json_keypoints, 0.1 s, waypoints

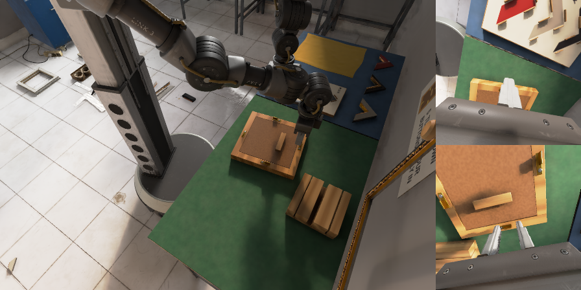R 588 -91 63, 1 -1 -100, 16 99 0, 33. L 501 71 97, 12 -4 -99, 98 -14 12, 0. Base. Camera 480 -649 741, -19 55 -81, 96 26 -5
{"right": {"points": [585.9, -90.3, 182.6, 583.3, -117.2, 62.8, 591.9, -65.1, 62.5]}, "left": {"points": [487.3, 74.9, 216.5, 511.1, 69.4, 98.6, 491.5, 72.1, 96.2]}, "base": [0.0, 0.0, 0.000]}

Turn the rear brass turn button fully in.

{"right": {"points": [596.9, -84.2, 182.2, 605.3, -95.9, 62.7, 608.5, -76.1, 62.6]}, "left": {"points": [482.5, 64.1, 210.6, 505.5, 59.4, 92.5, 485.8, 62.5, 90.3]}, "base": [0.0, 0.0, 0.001]}
